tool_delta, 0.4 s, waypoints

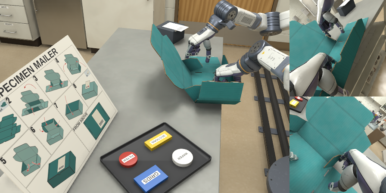R 223 541 1048, 1 100 -8, -99 -1 -16, 50, tips 15 3 124, 12 91 125, 6 44 75, -10 40 66, -22 39 60. L 303 582 887, -4 100 2, 75 4 -66, 64, tips 16 8 123, 12 -98 126, 6 -43 74, -10 -40 66, -21 -39 60. Base. Camera 1374, 0 57 82, 100 0 0

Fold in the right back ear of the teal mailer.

R513498482501498501502t500500499i507503500m500500500r500500499l500500501 L501502509496501501496t500500500i507506502m500500500r500499500l500500500 B500500500
